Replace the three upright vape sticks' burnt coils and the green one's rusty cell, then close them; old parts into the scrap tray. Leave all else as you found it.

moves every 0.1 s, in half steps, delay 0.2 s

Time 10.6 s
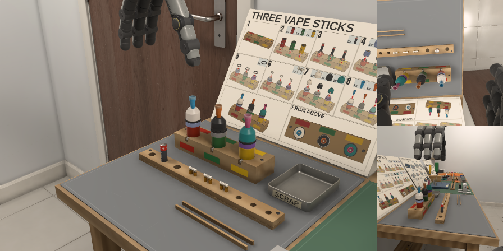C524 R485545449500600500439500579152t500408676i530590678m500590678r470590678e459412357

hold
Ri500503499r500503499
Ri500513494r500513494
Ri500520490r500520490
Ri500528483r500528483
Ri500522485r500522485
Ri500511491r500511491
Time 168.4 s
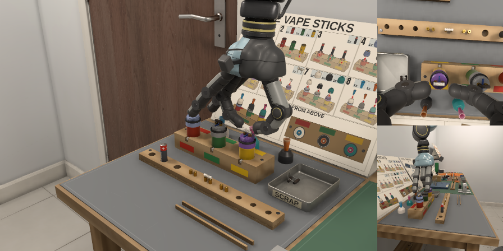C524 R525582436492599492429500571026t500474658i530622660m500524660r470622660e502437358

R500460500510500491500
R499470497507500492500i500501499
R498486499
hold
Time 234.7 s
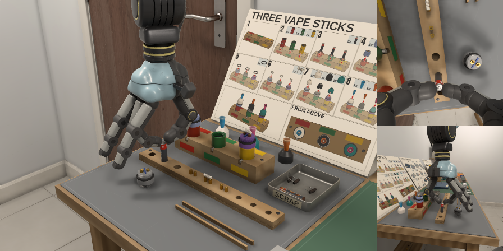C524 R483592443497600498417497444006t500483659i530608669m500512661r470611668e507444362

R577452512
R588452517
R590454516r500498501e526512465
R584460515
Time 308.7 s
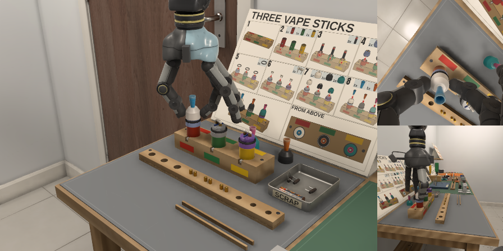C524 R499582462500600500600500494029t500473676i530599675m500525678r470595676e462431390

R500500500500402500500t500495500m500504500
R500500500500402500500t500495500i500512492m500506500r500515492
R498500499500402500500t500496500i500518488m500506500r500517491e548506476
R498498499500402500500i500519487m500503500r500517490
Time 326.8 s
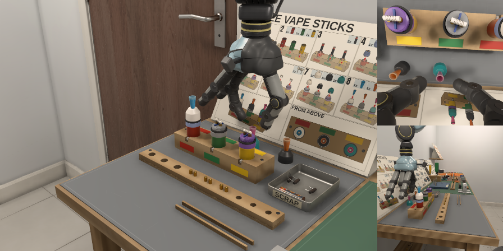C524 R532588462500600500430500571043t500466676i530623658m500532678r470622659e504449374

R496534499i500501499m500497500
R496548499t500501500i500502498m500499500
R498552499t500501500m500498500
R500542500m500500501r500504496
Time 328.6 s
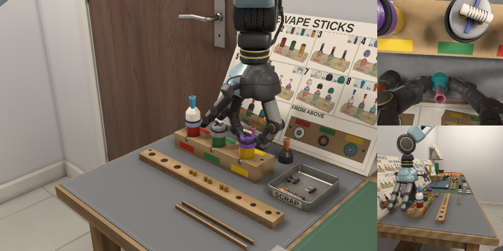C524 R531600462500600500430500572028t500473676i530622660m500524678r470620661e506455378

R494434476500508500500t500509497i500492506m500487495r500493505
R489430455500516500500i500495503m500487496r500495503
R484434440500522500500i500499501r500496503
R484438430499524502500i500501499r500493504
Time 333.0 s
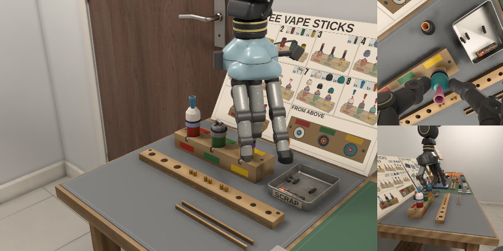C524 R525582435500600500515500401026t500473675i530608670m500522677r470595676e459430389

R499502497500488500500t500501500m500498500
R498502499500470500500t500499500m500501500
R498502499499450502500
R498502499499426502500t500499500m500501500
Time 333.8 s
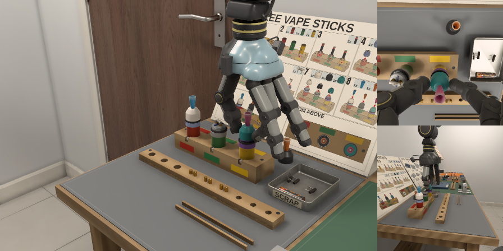C524 R525582435500600500580500440032t500471676i530608670m500526678r470595676e467428383

R500500500500400500500t500498500m500504500r500517490
R499500502500398500500i500506495r500514490
R500500500500398500500i500505496r500511492
R500500500499398502500i500505496r500510492
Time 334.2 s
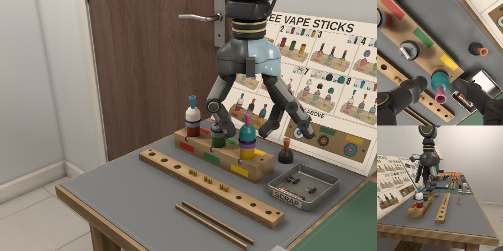C524 R525582435501600500599499513042t500466676i530615665m500532678r470614666e474428376

R501500498499400502500i500505496r500507494
R500500500500400500500i500505495
R500500500500398500500i500505495
R500500500500400500500r500503497
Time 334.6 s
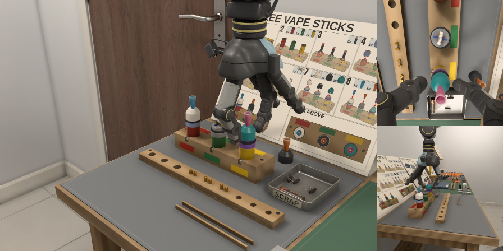C524 R525582435501600500561500579042t500466676i530621661m500532678r470623659e482428370

R501500498500402500500i500503497
R500500500500408500500t500503500i500505495m500498500r500503498
R500498500500420500500t500505500i500505495m500494500
R500500500500438500500t500505500m500495500
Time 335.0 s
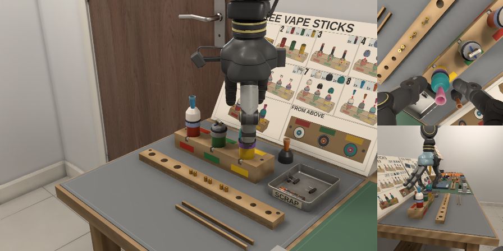C524 R525582435501600500491500600041t500467676i530619662m500531678r470623659e490430363

R500500500500460500500t500505500m500495500e524508483
R500500500499482502500t500505500m500495500
R500500500499502502500t500505500m500495500
R500500500500520500500t500502499i500505496m500496499r500499501
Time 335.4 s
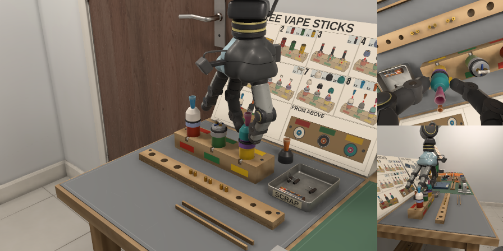C524 R525582435500600500459500591030t500472676i530619662m500525678r470624657e494431360

R500500500500546500500t500504498i500502498m500492497r500494505
R500500500500568500500t500508497i500497502m500488495r500493506
R500500500500584500500i500493506r500492506
R500500500500594500500t500509498i500494505m500487496r500492506
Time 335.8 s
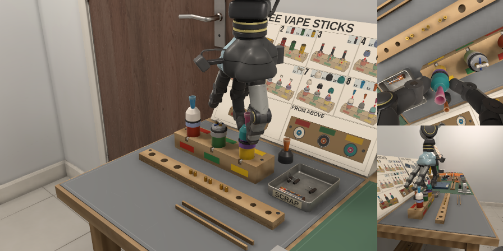C524 R525582435500600500489500599027t500473676i530617663m500524678r470620661e491430363

R501500498500600500500i500496503r500492506
R501498498500602500500i500496503r500492505
R500498500500602500500r500492505
R500500500500602500500i500498501r500492505
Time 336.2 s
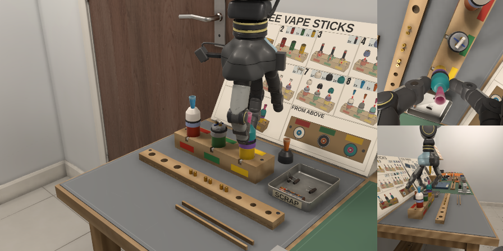C524 R525582435500600500560500580027t500474676i530610669m500524678r470611668e483428369

R501500498500602500500r500492505
R501500498500600500500r500492505
R501500498500600500500i500497502r500492504
R501500498500602500500i500495503
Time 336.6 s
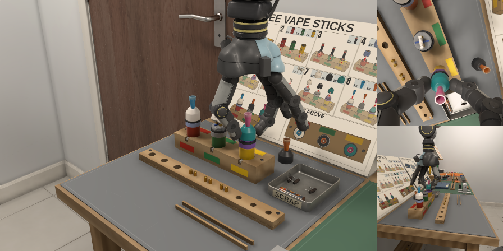C524 R525582435500600500599500515027t500474676i530608670m500524678r470601673e475428376

R501500498500602500500
R500500500498602499500
R501500498498600499500e465506529
R499500497501600498500
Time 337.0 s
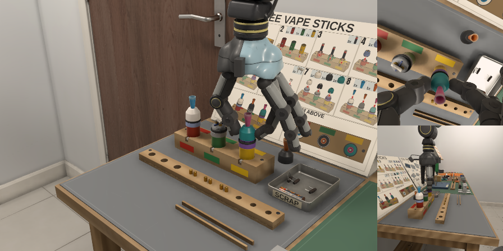C524 R525582435499600500580501440027t500474676i530603673m500524678r470596676e467428383

R501498498501592498500i500498501r500499500
R500498500500574500500
R500500500500550500500
R501500498500522500500
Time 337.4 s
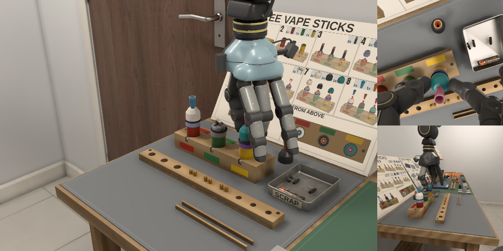C524 R525582435500600501525501403027t500474676i530602674m500523678r470595676e461430388

hold
hold
R500498500498496499500t500505498i500499500m500493498
R498498499498488499500t500501500i500499500m500499500
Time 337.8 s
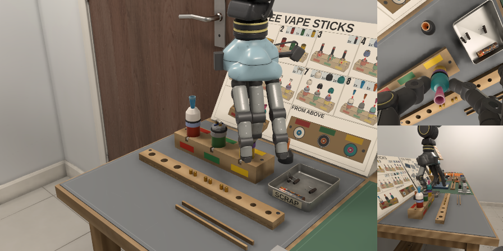C524 R525582435500600501515501401027t500474676i530601674m500523678r470595676e460430389

R498500499500470500500t500499500i500501500m500501500
R501500498500450500500
R500500500500426500500t500499500m500501500
R500500500500408500500t500499500i500499500
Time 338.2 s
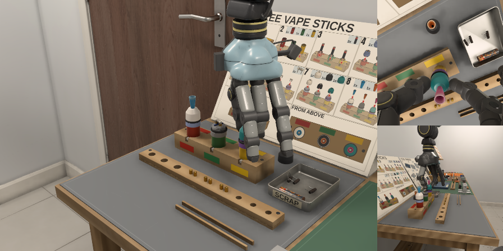C524 R525582435500600500537500407030t500472676i530602674m500525678r470595676e461430388

R499498497500400500500t500495500m500505500
R498498499499398502500t500493500i500510494m500506500r500514493
R500500500499398502500t500495500i500514491r500517491
R500502500500398500500i500513491r500520488
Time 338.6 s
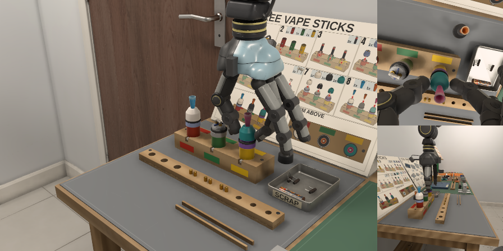C524 R525582435500600500590500456037t500468676i530604673m500529678r470598675e469428381

R498500499500398500500t500500499r500516489
R500498500500400500500i500507495r500513490
R502500501499400502500
R500500500499398502500i500513489
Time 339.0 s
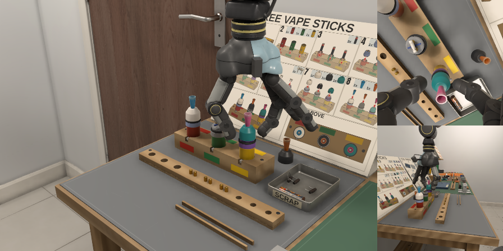C524 R525582435501600500595499532042t500466676i530613667m500531678r470620661e476428375

R500500500500398500500i500510491r500502498
R500500500500400500500
R500500500499400502500
R501500498499402502500i500505496e544510463
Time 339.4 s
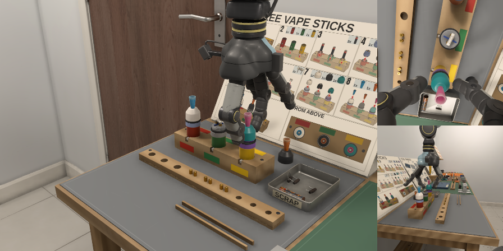C524 R525582435501600500545500589042t500466676i530621660m500531678r470624657e484429368

R501500498502408501500t500502500i500504496m500497500
R500500500502420501500t500505500m500495500
R500500500500438500500t500509500m500495500
R500500500500460500500t500504500m500495500
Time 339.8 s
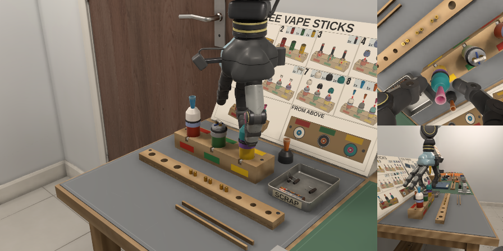C524 R525582435500600500476500597038t500468676i530624658m500529678r470624657e492431361

R500498500500482500500t500504500m500495500
R500500500500502500500t500501500m500498500
R500500500500520500500t500503499i500498502m500494498r500498502
R500500500500546500500t500507498i500494505m500490496r500493506
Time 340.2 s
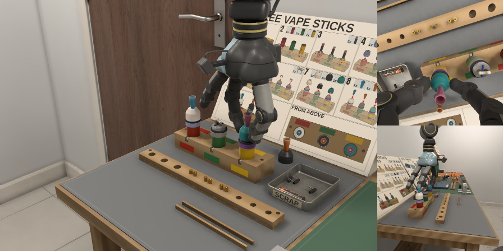C524 R525582435500600500460500592029t500473676i530624657m500525678r470624657e494431360

R500500500500570500500t500508498i500493506m500488496r500493506
R500500500500586500500t500509498i500492506m500487496r500492506
R500498500500594500500i500492506r500492506
R500498500500598500500i500492506r500492506
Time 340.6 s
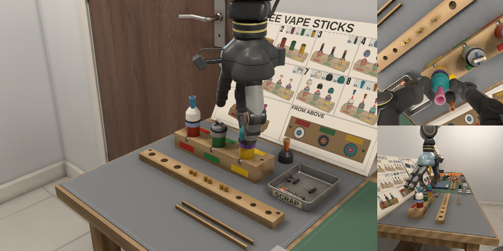C524 R525582435500600500507500600026t500474675i530618663m500524678r470617663e489430364

R500498500500600500500i500492505r500492505
R500498500500602500500i500492505r500492505
R501500498500602500500i500492505r500492505
R501500498500602500500i500492505r500492505
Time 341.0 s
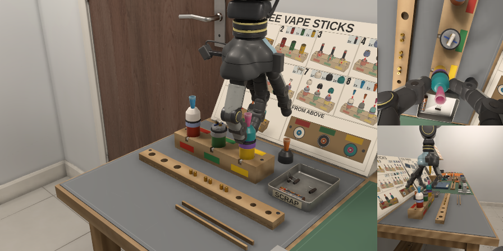C524 R525582435500600500574500567026t500474676i530608669m500524678r470607670e481428371

R501498498500600500500i500492504r500492504
R501498498500600500500i500493504e468498526
R500500500501602498500i500494503r500496502
R501500498499602497500r500497501
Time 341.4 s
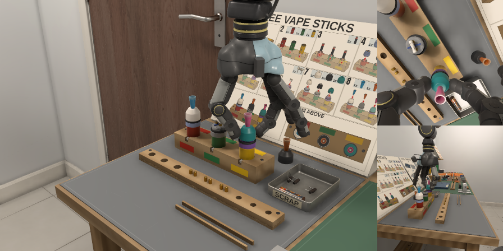C524 R525582435499600500600501496026t500474676i530599675m500524678r470598675e473428378

R499498497500602500500
R501498498500602500500
R501498498500600500500
R500500500500592500500
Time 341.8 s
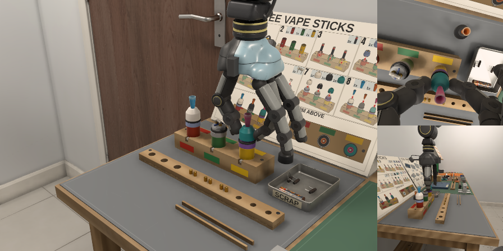C524 R525582435500600500567500426026t500474676i530595676m500523678r470595676e465429385

R500498500500574500500
R500498500498548499500
R500500500498522499500
R501498498
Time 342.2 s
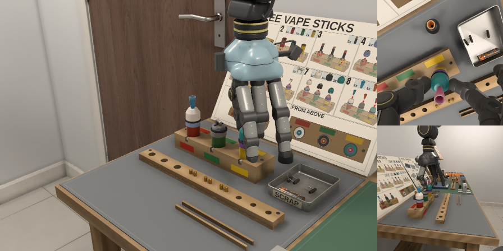C524 R525582435500600500517500402026t500474676i530595676m500523678r470595676e460430390

hold
hold
R498498499500496500500t500505498m500494498
R498498499500488500500t500501500m500499500
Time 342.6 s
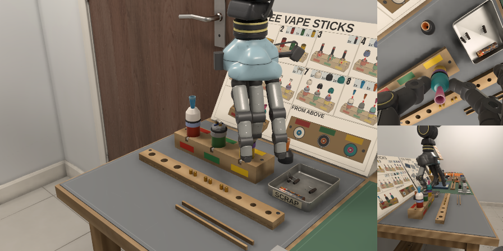C524 R525582435500600500515500401026t500474676i530595676m500523678r470595676e459430390

R501500498500470500500t500499500m500501500
R501500498500450500500t500499500
R498500499500426500500t500499500m500501500e530492471
R498500499500408500500t500499500
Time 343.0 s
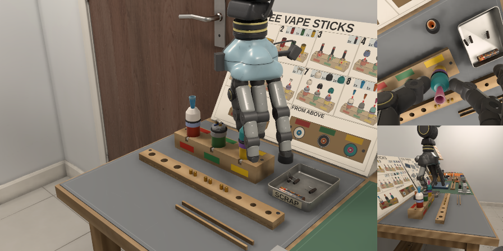C524 R525582435500600500537500407029t500472676i530595676m500525678r470595676e461430388

R501498498500400500500t500496500m500504500
R500498500500398500500t500494500i500514492m500506500r500514493
R498500499500398500500i500517491r500520489
R500500500499398502500i500517490r500520488
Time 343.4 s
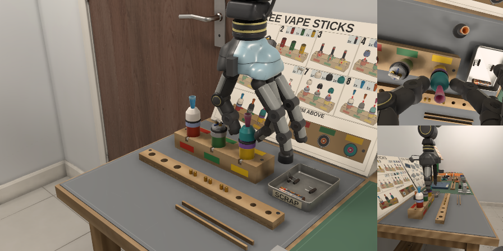C524 R525582435501600500590499456036t500469676i530597675m500528678r470598675e469428381

R500500500499398502500i500516489r500516489
R500500500500400500500i500512490r500511491
R500500500502400501500i500509492r500507494
R500498500499398502500i500504496
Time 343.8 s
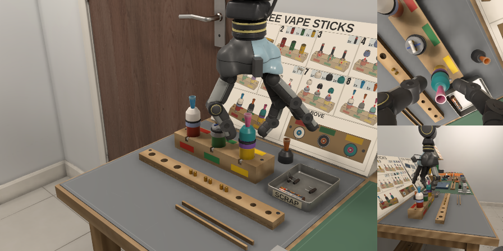C524 R525582435501600500595499532042t500466676i530620661m500531678r470621661e476428375

R501500498499398502500i500503497
R500500500500400500500i500503497r500501499
R501500498500400500500
R500500500500402500500i500506494
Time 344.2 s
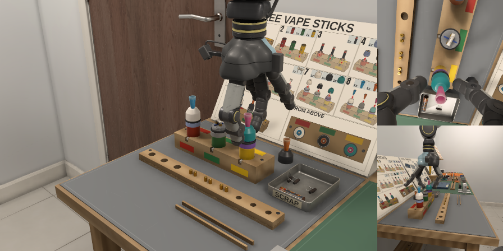C524 R525582435500600500545500589042t500466676i530618663m500531678r470624658e484429368

R500500500500408500500t500504500m500497500
R500500500500420500500t500506500m500495500
R500500500500438500500t500506500m500495500
R500500500500460500500t500506500m500495500
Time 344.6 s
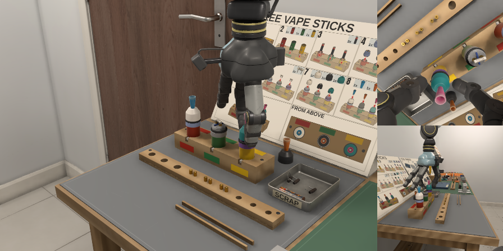C524 R525582435501600500476500597037t500468676i530619662m500529678r470624657e491430362

R500500500500482500500t500506500m500495500
R500500500499502502500t500503499m500496499r500499501
R500500500499520502500t500506498i500503497m500492497r500495504
R500500500500546500500t500509496i500499501m500487495r500493506
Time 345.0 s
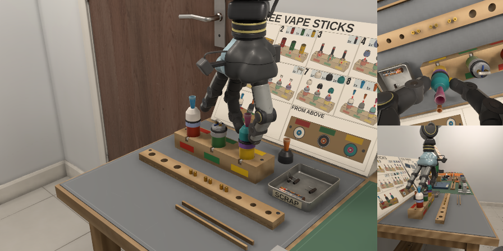C524 R525582435500600500460500592029t500473677i530619662m500525679r470624657e494431360

R500498500500568500500i500495504m500487496r500492506
R498498499500586500500t500509497i500494504m500486496r500492506
R500498500500594500500i500494504r500492506e469490525
R500498500500598500500i500494504r500492505
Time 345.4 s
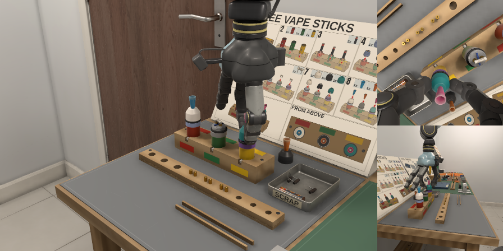C524 R525582435500600500507500600026t500475675i530613666m500524678r470616664e489430365

R500498500500602500500i500492505r500492505
R500498500500602500500r500492505
R500498500500602500500i500494503r500492505
R501498498500602500500i500496502r500492505
